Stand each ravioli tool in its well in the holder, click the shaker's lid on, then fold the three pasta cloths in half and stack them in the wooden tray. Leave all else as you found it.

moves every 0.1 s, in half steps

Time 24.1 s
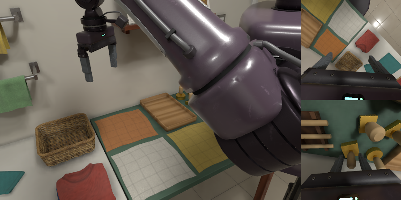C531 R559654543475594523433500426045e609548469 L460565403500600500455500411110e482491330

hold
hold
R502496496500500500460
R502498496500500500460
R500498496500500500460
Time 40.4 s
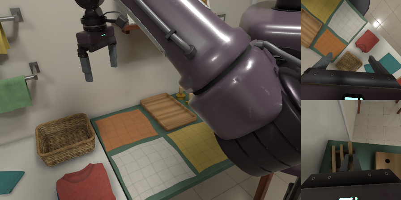C531 R596649543543580542563507423011e611556467 L460565403500600500455500411110e482490330

R496476472502520526500
R496482474502520528500
R494482474502520530500
R492484472500520528500
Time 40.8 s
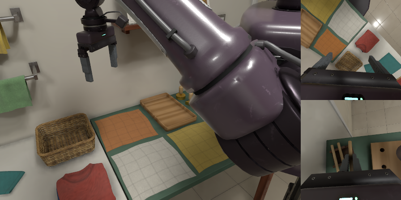C531 R594646538531588537547520414011e611538469 L460565403500600500455500411110e482491330

R492484470500518528500
R494482470500518528500
R496480472500520528500
R496482472502520528500
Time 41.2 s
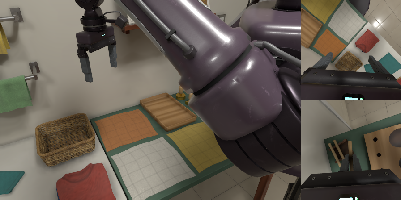C531 R592643532517593534529528408011e608522468 L460565403500600500455500411110e482491330

R496482474502520528500
R494482474502520528500
R494482474502520528500
R494482474500518528500
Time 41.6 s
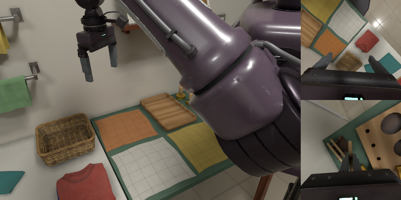C531 R591639527502594533508533406011e610512465 L460565403500600500455500411110e482491330

R494482474500518528500
R492488474502520528500
R494492476502520528500
R494496476502518528500
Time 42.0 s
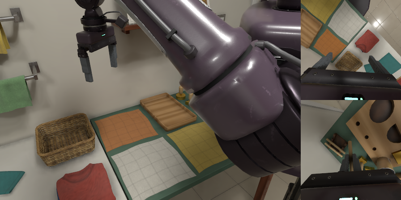C531 R589637522487593535486533407011e613508461 L460565403500600500455500411110e482491330

R494498476502518528500
R494500476502520528500
R494498476502520528500
R494498476502518528500
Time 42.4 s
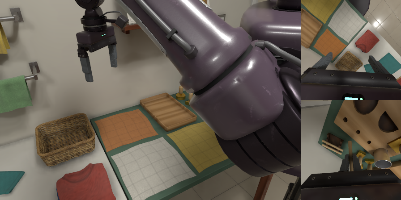C531 R588637517473588539466529411011e617507458 L460565403500600500455500411110e482491330

R494498476502518528500
R494498476502520528500
R494498478502520528500
R494498476502518528500
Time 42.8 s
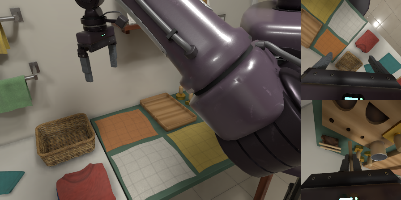C531 R586637513461581545448520417011e620509457 L460565403500600500455500411110e482491330

R496498476502518528500
R496496478502520528500
R494498476502520528500
R496498476502520528500
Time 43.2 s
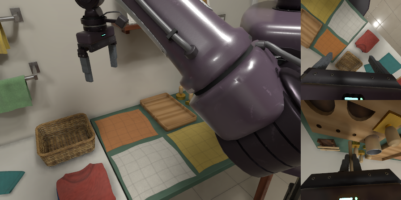C531 R585637508452571552432508427011e622513458 L460565403500600500455500411110e482491330

R496502478502518526500
R498514486502512518500
R500526492502506510500
R500520496
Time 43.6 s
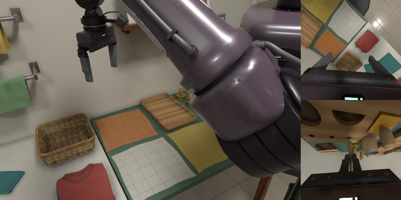C531 R585640506448564556426500432011e622521461 L460565403500600500455500411110e482491330

hold
hold
hold
R502500496
